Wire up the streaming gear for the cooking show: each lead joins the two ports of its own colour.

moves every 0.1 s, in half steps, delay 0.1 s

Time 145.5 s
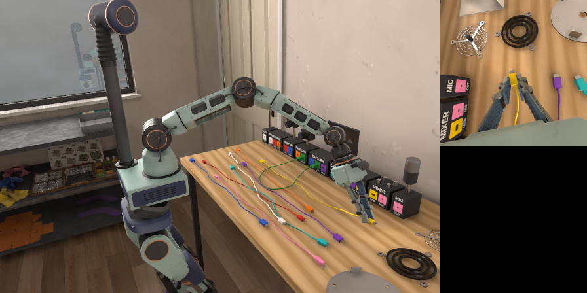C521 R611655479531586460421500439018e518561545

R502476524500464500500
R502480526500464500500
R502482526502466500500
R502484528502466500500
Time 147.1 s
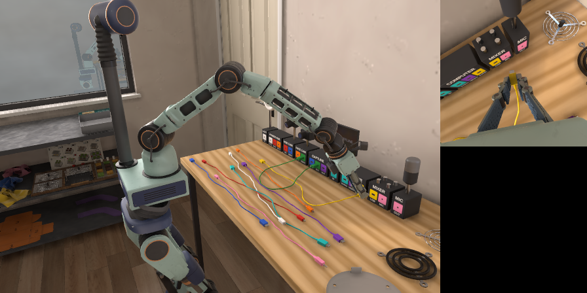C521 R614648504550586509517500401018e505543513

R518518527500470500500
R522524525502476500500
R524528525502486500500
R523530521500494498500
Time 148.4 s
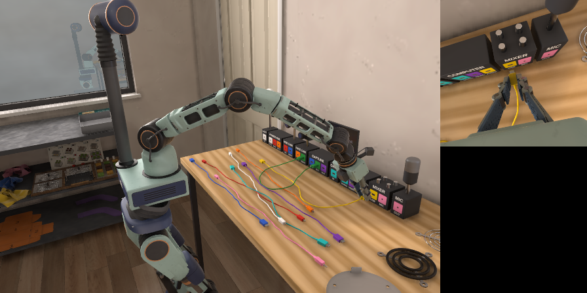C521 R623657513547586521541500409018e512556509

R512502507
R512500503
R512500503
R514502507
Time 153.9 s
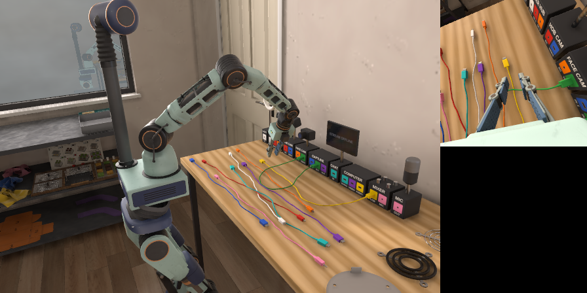C521 R552650610482587546593500536029e507540530

R462528561500474500500
R475526542502484500500
R485518523502492500500
R495510508
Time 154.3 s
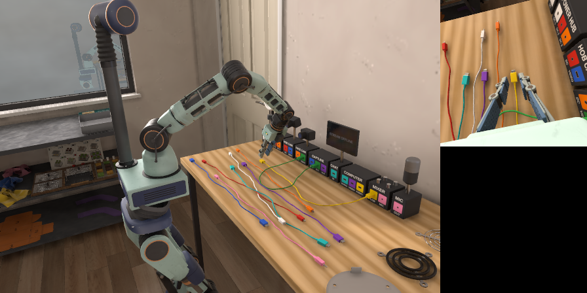C521 R545656622474587543586500551029e511546539

R498504502500500500500
hold
hold
R500508500500506500500
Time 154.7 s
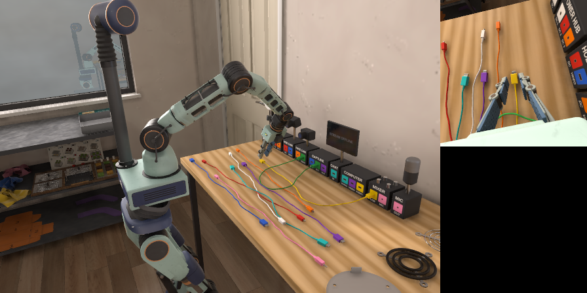C521 R544657622474587542585500552029e511547539

R498518502500510500500
R496530502500514500500
R496536502500518500500
R496528502500514500500
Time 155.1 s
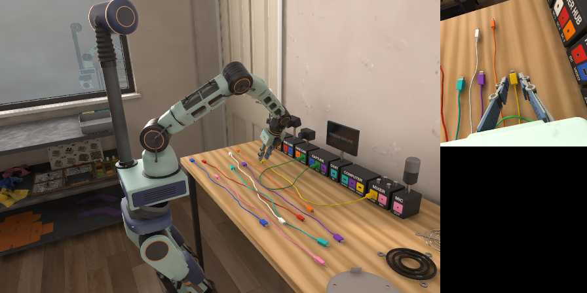C521 R544662623478587545590500544029e512548539

R498516500
hold
hold
R500504500500500500490
R500504500500500500490
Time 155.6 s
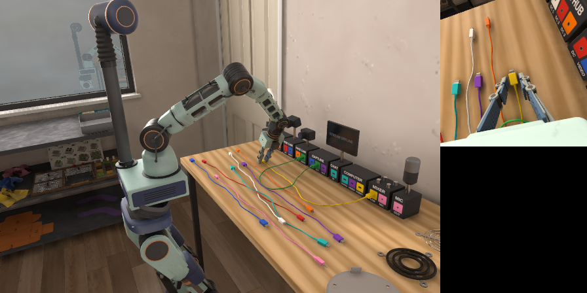C521 R543664623480587546592500540029e512548539

R500504500500500500490
R500502500500500500476
hold
R500502500
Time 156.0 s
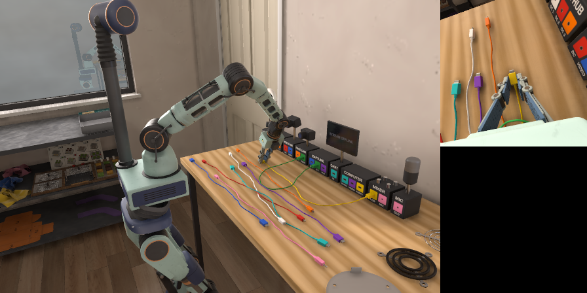C521 R543664623480587546592500540019e512548539

hold
hold
hold
hold
R504490494500502500500
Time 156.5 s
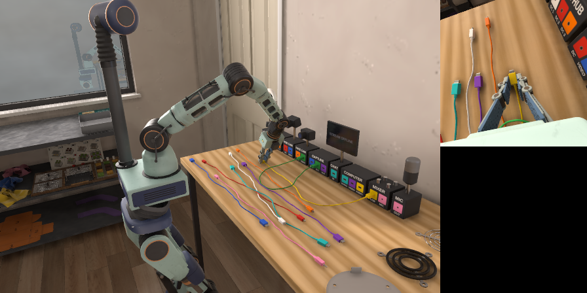C521 R543664623480587546592500540018e512548539

R507476486500506500500
R516458471500514500500
R525448456500522500500
R534450442500528500500
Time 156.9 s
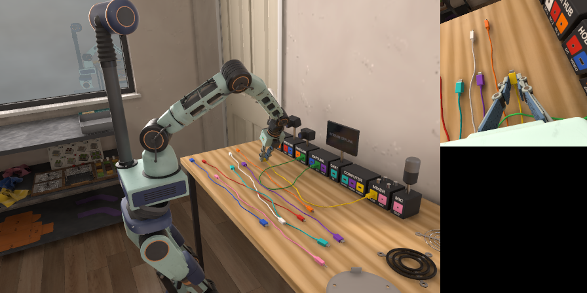C521 R545660619483587547594500535018e510544536

R540458431500532500500
R543468427500534502500
R545474423500536502500e472470470
R547480423500536500500
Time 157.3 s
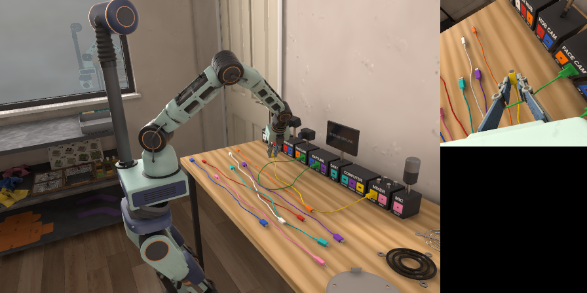C521 R554650605494587550599500512018e503536527

R547482423500534500500
R549486421500534500500
R549488421498534500500
R549490421498536500500
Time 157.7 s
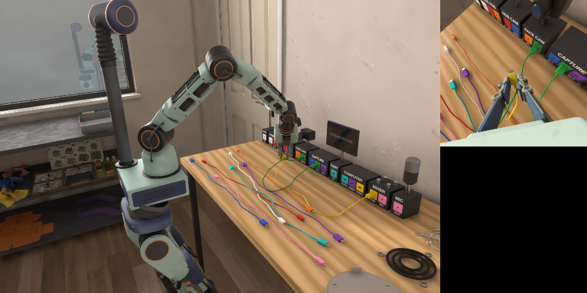C521 R565646588507586550599500485018e498531521

R551494421500536500500
R551496421500536498500
R551498423500534498500
R551498425500534500500
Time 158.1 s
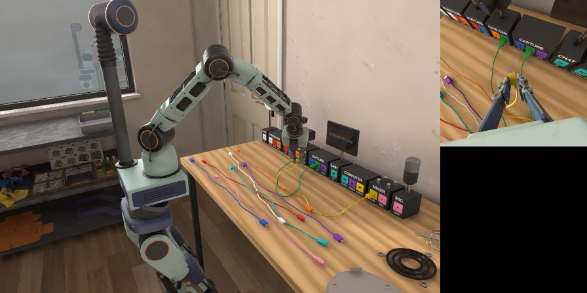C521 R576644571521586546591500459018e495530517

R553502422500536500500
R555504422498536500500
R553506424498536500500
R557510426500536498500
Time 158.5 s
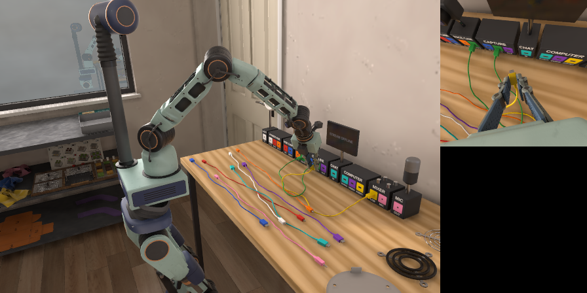C521 R588645554532586539577500436018e496531515

R560512428500536498500
R560518432500534500500
R562522436498534500500
R561528446498530498500
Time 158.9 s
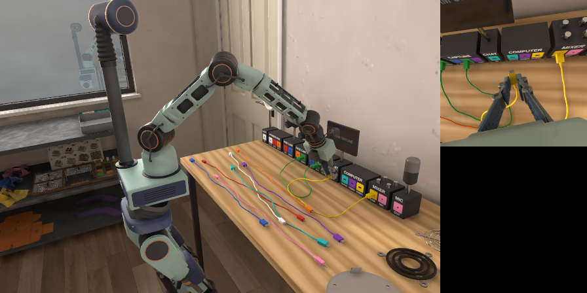C521 R601647538541586529557501418018e501536515

R555532458500522498500
R546532473500514498500
R537528488
R524520496
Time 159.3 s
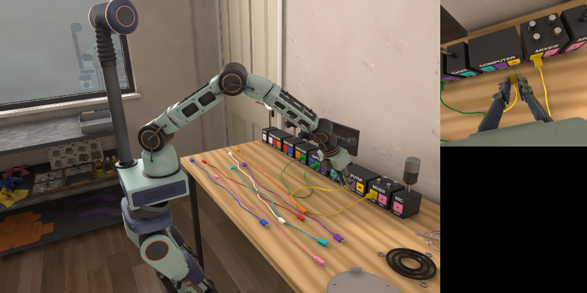C521 R614654529545586522542501409018e508545517

R512512499
R504504500
hold
hold
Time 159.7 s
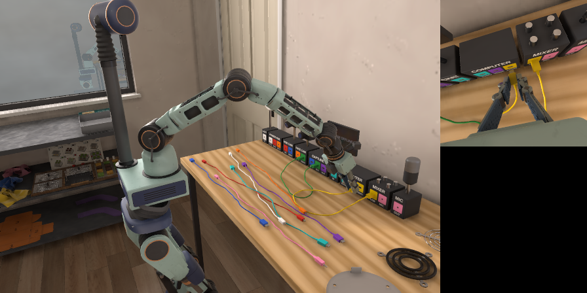C521 R617657528546586521542500409018e511549517

hold
R506500504500502502500
R512502507498502502500
R513502509
R510500507
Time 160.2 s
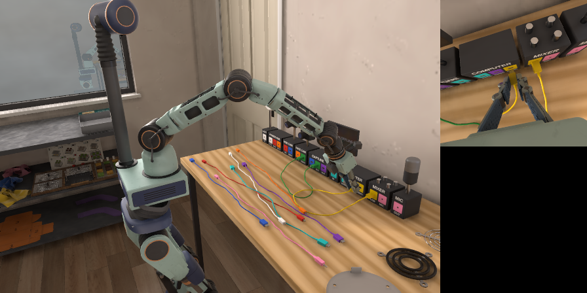C521 R618657529546587520541500409018e512550519

R512498505
R516498505
hold
R516500505
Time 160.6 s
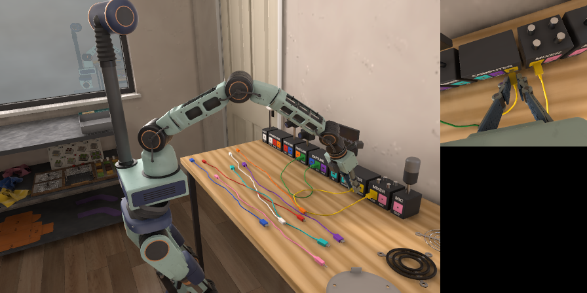C521 R619657530544588520541500409018e513552521

hold
hold
R508500501
R500500498
R492498495
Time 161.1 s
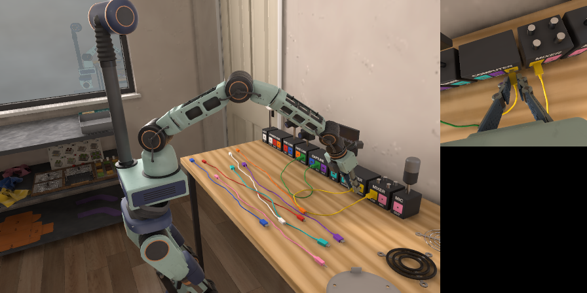C521 R619657530545587520541499409018e513551520

R484498493
R486498495
hold
R500502500
